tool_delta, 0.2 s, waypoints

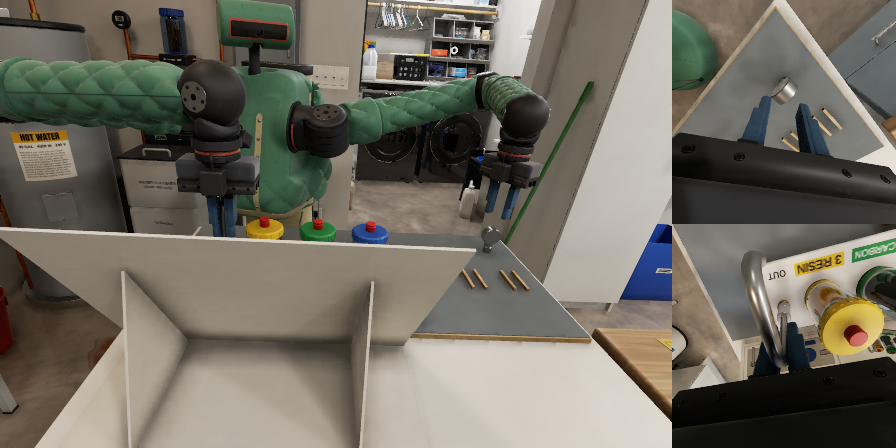R -164 266 510, 0 100 0, 100 0 3, 10. L 387 295 740, 0 100 0, 57 0 -82, 31. Base. Camera 1314, 3 43 90, 100 -6 0

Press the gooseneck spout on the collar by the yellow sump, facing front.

R500500500500501500490 L500500500 B500500500
